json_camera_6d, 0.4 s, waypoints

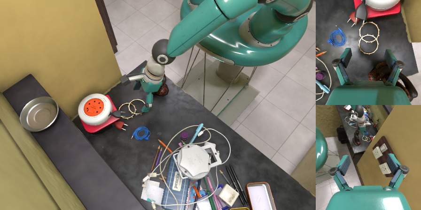R -150 -536 678, 14 99 6, -89 15 -44, 96. L -64 -22 787, -36 56 75, -35 -82 44, 87. Camera 748, -6 -45 -89
{"right": {"position": [-0.150, -0.536, 0.678], "rotation": [0.441, -0.010, -0.897, -0.887, 0.150, -0.438], "gripper": 0.096}, "left": {"position": [-0.064, -0.022, 0.787], "rotation": [-0.866, 0.107, -0.489, -0.352, -0.824, 0.443], "gripper": 0.087}}

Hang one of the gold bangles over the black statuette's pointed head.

{"right": {"position": [-0.149, -0.536, 0.678], "rotation": [0.442, -0.011, -0.897, -0.886, 0.150, -0.438], "gripper": 0.096}, "left": {"position": [-0.066, -0.019, 0.792], "rotation": [-0.869, 0.117, -0.481, -0.357, -0.822, 0.445], "gripper": 0.087}}
